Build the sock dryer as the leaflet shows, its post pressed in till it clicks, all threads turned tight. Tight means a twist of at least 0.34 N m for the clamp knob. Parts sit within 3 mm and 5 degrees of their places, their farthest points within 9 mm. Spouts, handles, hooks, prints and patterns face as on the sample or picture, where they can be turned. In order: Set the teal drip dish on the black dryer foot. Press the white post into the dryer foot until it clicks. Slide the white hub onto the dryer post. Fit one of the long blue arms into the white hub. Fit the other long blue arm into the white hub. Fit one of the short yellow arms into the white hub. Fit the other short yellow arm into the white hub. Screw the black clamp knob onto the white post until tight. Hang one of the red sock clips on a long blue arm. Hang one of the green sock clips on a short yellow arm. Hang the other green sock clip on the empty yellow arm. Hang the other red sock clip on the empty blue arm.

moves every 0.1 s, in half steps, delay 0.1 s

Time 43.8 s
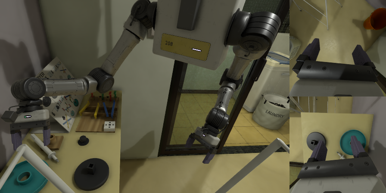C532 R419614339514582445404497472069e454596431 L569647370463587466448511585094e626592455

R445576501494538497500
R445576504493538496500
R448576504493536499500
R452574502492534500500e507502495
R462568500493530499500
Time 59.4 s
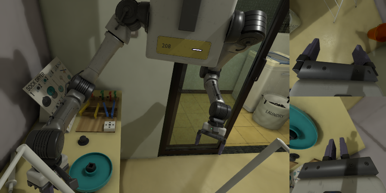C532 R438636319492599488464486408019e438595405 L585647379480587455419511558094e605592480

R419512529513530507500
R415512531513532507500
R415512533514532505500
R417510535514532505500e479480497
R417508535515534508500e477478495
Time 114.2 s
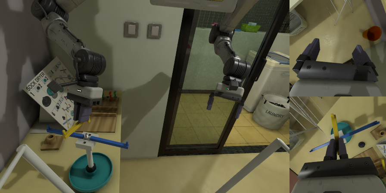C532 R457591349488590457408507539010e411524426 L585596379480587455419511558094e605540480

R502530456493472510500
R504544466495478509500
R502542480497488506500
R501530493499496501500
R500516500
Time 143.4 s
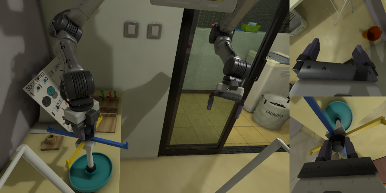C532 R460604350500600500538501593040e424538421 L585596379480587455419511558094e605540480

R501498499500388500500
R500500500500388500500
R500500500500388500500
R500500500501390501500
R500500500500424500500
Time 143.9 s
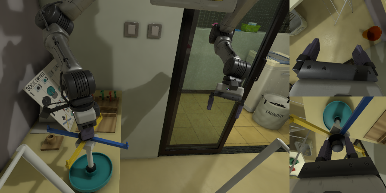C532 R460604350500600499439500579040e419530415 L585596379480587455419511558094e605540480

R500500500500468500500
hold
R501500499500502500477
hold
R500500500
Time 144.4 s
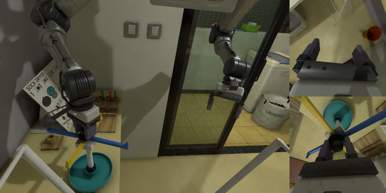C532 R460604350500600500416500554040e417528413 L585596379480587455419511558094e605540480

hold
hold
hold
R500500500500502500500
R500500500500536500500
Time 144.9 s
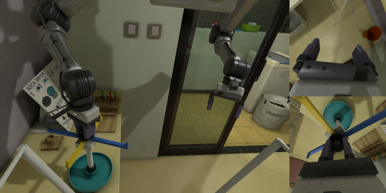C532 R460604350500600500416500555029e418528413 L585596379480587455419511558094e605540480

R500500500500582500500
R500500500500606500500
R500500500499612499500
R499500501499614499500
R500500500499612499500
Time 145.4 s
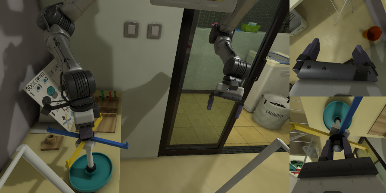C532 R460604350500600500472500596029e420532416 L585596379480587455419511558094e605540480

R500500500499612499500
R500500500499612499500
R500500500499612499500
R500500500499612501500
R499500501499614501500
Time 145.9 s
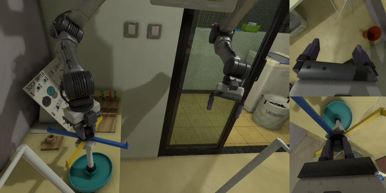C532 R460604350500600500569500573029e427540422 L585596379480587455419511558094e605540480

R499500501497614500500
R500500500499612501500
R501500499499612501500
R501500499499612501500
R501500499499612501500
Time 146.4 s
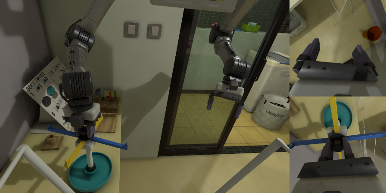C532 R460604350500600500597500476029e437549428 L585596379480587455419511558094e605540480

R501500499499612501500
R501500499499612501500
R501500499499612501500
R501500499499612501500
R501500499500612500500
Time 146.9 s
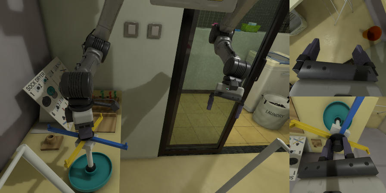C532 R460604350500600500528500404029e454558432 L585596379480587455419511558094e605540480

R501500499500612500500
R503500497500612500500
R503500497500612500500
R501500499500612500500e581508479
R501500499500612500500
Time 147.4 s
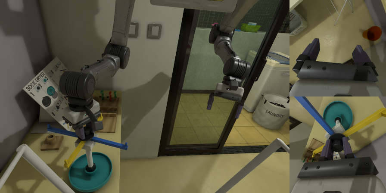C532 R460604350500600500431500428029e477563430 L585596379480587455419511558094e605540480

R501500499500612500500e579498472
R503500497500608500500
R501500499500574500500
R501500499500530500500
R501500499
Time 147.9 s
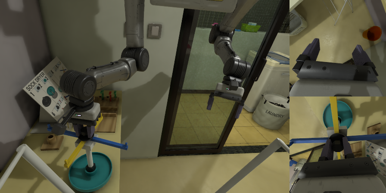C532 R460604350499600500401500513029e496563423 L585596379480587455419511558094e605540480

R501500499500500500500
R501500499500500500510
hold
hold
hold
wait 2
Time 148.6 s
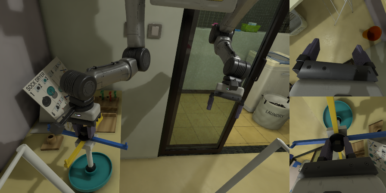C532 R460604350500600500401500516038e497563423 L585596379480587455419511558094e605540480

R500500500500496500500
R500500500500462500500e468504514
R500500500500418500500
R496500502500394500500
R500500500500388500500e416502526
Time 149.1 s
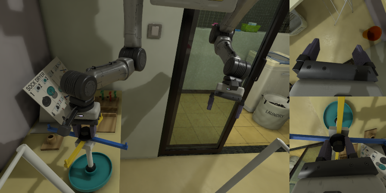C532 R460604350499600500401499486039e490563426 L585596379480587455419511558094e605540480

R500500500500388500500
R499502501500388500500
R500502500501388499500e414488514
R500500500501388499500
R499498499500388500500
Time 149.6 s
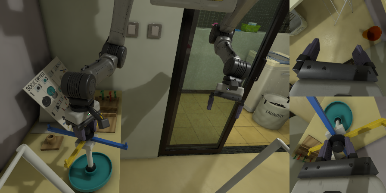C532 R460605350499600500462500407039e468562431 L585596379480587455419511558094e605540480

R500500500500388500500
R500500500500388500500
R499500499501388499500
R499500499501388499500
R499500499500388500500
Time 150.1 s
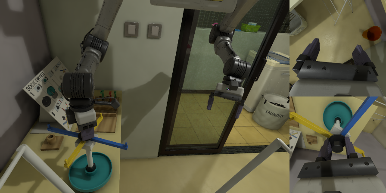C532 R460605350499600500561501421039e448556431 L585596379479587455419511558094e605540480

R500500500500388500500
R500500500501388499500
R500500500501388499500
R500500500500388500500
R500500500500388500500
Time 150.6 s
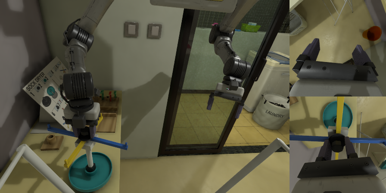C532 R460605350499600500599501514039e433546426 L585596379480587455419511558094e605540480

R500500500500388500500
R500500500500388500500
R500500500501388499500
R500500500501388499500
R500500500500388500500
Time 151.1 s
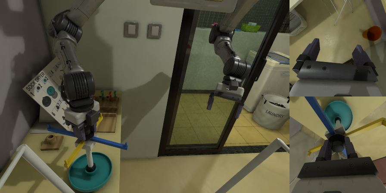C532 R460605350500600500538500593039e424538420 L585596379480587455419511558094e605540480

R500500500500388500500
R500500500500388500500
R501500499500388500500
R501500499500390500500
R499504499500424500500
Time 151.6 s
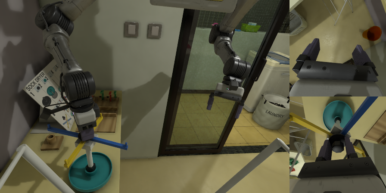C532 R460605350500600500439500579039e419530414 L585596379480587455419511558094e605540480

R499508501
R501508501500494500500
R503504500500500500500
R501502499500500500478
hold
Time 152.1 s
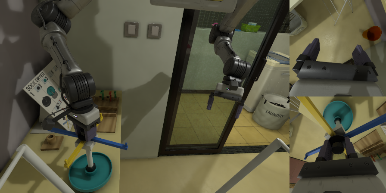C532 R460606350500600500416500554039e418528413 L585596379480587455419511558094e605540480

hold
hold
hold
hold
hold
hold
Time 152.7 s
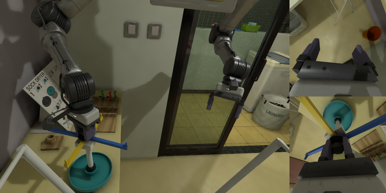C532 R460606350500600500416500554030e418528413 L585596379480587455419511558094e605540480

R503504500
R503508500
R503512500500506500500
R503516500500516500500
R504518501500536500500
R504518501499572501500
R504518501499600501500
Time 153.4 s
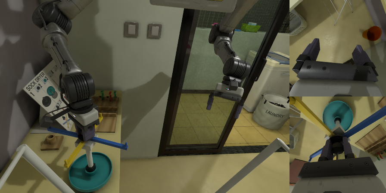C532 R460606350500600500428500569029e419529413 L585596379479587455419511558094e605540480

R503518500500612500500
R503518500500612500500
R506518500499612501500
R506518500499614501500
R504518498499614499500
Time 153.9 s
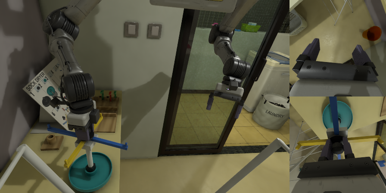C532 R460606350500600500520500598029e423536418 L585596379479587455419511558094e605540480

R503520500497614500500
R504520498499612501500
R504520498499612501500
R504520501497614500500
R503520500497614500500
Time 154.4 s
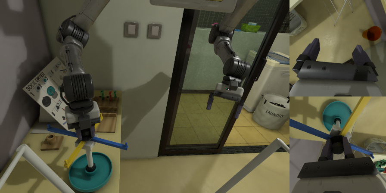C532 R460606350500600500594500534029e430544424 L585596379479587455419511558094e605540480

R504520498500614500500
R504520498499614501500
R503520500499614501500
R503520500499614501500
R503520500499614501500
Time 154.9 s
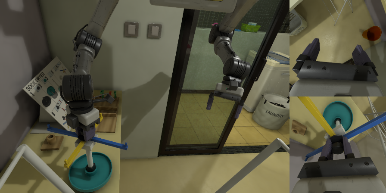C532 R460606350500600500577500436029e443553429 L585596379480587455419511558094e605540480

R503520500499612501500
R503520500499612501500
R503520500499614501500
R503520500500614500500
R503520500500596500500
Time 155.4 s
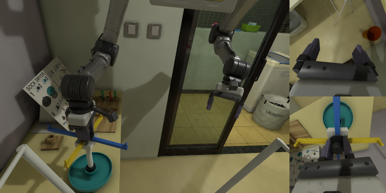C532 R460606350500600500485500401029e462561431 L585596379480587455419511558094e605540480

R504520501499554501500
hold
R504520501500504500500
hold
R504520501500518500500e509500502
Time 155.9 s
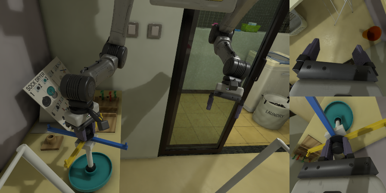C532 R460606350500600500453500411029e472563431 L585596379479587455419511558094e605540480

R503520500500560500500e539504495
R503520500500596500500e569506487
R504520501499612501500e581506482
R503520500499614501500e583500478
R503520500500612500500e581496474
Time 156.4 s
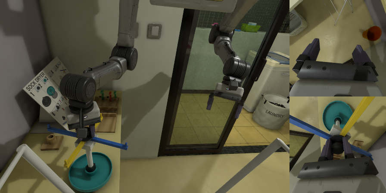C532 R460606350500600500408500462029e483564428 L585596379480587455419511558094e605540480

R504520501499596501500e567492474
R504520501499556501500
hold
hold
R503512500
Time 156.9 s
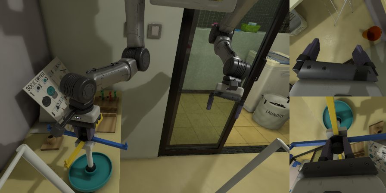C532 R460606350500600500401500515029e496562423 L585596379479587455419511558094e605540480

R503506500500502500510
R503504500
hold
hold
R501502501
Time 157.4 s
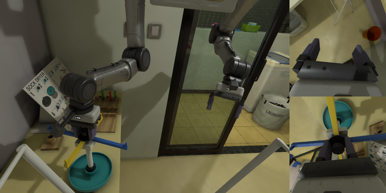C532 R460606350500600500401500515039e497562423 L585596379480587455419511558094e605540480

R501498501
R501494501500492500500
R499494501500454500500
R499498501500412500500e438508530
R499500501500392500500
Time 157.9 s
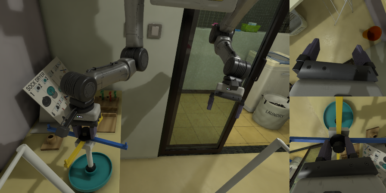C532 R460605350500600500400500492039e494563424 L586596379480587455419511558094e605540480

R499500501500388500500
R500500500500388500500e415498525
R499502501500388500500
R499502501501388499500
R500500500501388499500
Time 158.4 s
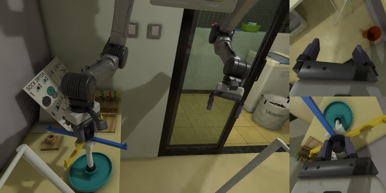C532 R460605350499600500457500410039e472563431 L585596379479587455419511558094e605540480

R499500499500388500500e417478505
R499500499500388500500
R499500499501388499500
R501500499501388499500
R500500500499388499500
